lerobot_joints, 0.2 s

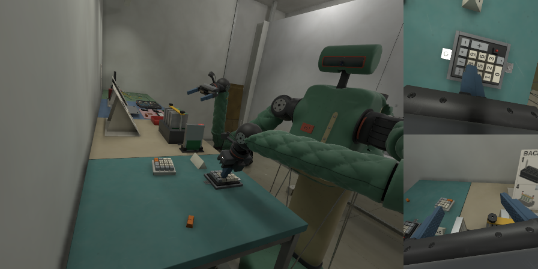R joints 13 40 33 144 -124 91 6, 563 -468 296, 93 13 -35, 18 -98 12, 110. L joints 87 35 -93 118 -89 63 -15, 625 -55 46, -5 -42 -91, -99 11 0, 0. Torso joints 599. Base. Camera 1094 442 391, -54 -80 -28, -84 51 15
{"right_j1.pos": 13.3, "right_j2.pos": 39.8, "right_j3.pos": 32.9, "right_j4.pos": 144.4, "right_j5.pos": -124.2, "right_j6.pos": 90.7, "right_j7.pos": 6.1, "right_grip.pos": 100, "left_j1.pos": 86.9, "left_j2.pos": 35.1, "left_j3.pos": -93.3, "left_j4.pos": 118.3, "left_j5.pos": -89.0, "left_j6.pos": 62.5, "left_j7.pos": -14.5, "left_grip.pos": 0, "t1.pos": 598.8, "forward.pos": 0.0, "left.pos": 0.0, "turn_left.pos": 0.0}

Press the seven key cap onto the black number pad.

{"right_j1.pos": 13.3, "right_j2.pos": 39.8, "right_j3.pos": 32.9, "right_j4.pos": 144.3, "right_j5.pos": -124.3, "right_j6.pos": 90.7, "right_j7.pos": 6.1, "right_grip.pos": 100, "left_j1.pos": 86.5, "left_j2.pos": 35.0, "left_j3.pos": -93.6, "left_j4.pos": 118.1, "left_j5.pos": -89.4, "left_j6.pos": 62.3, "left_j7.pos": -14.5, "left_grip.pos": 0, "t1.pos": 598.4, "forward.pos": 0.0, "left.pos": 0.0, "turn_left.pos": 0.0}
